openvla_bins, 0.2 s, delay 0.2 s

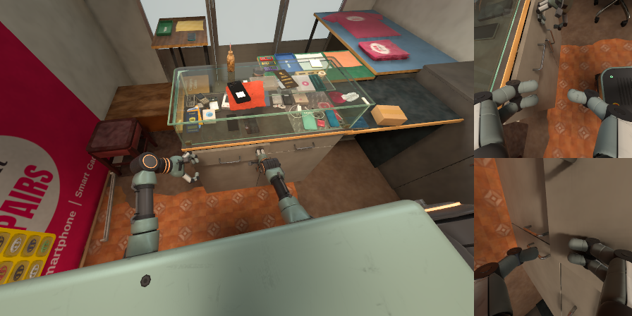R 130 9 937, -8 -13 99, -11 -99 -13, 40, tips 0 -29 129, 12 28 131, -12 28 131. L -181 46 730, 57 10 82, 20 95 -26, 40, tips 0 29 129, 12 -28 131, -12 -28 130. Base. Camera 841, 0 -52 -85

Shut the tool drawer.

127 124 130 128 128 128 84 128 128 128 128 128 128 128 128 128 128 128 128 128 128 128 82 128 128 128 128 128 128 128 128 128 128 128 128
